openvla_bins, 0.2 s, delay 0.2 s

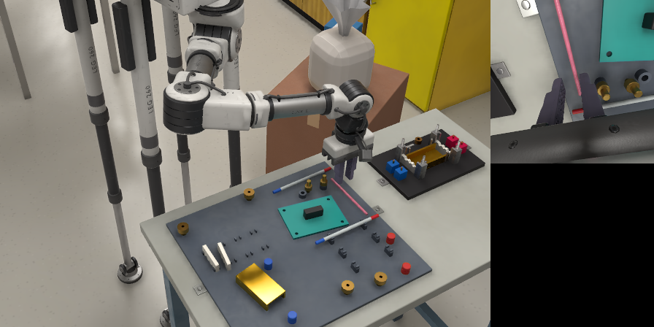R 234 29 1466, 1 75 66, -87 33 -36, 20. Base. Camera 1038, 0 -75 -66

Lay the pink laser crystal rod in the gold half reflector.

128 128 128 128 128 128 47 128 128 128
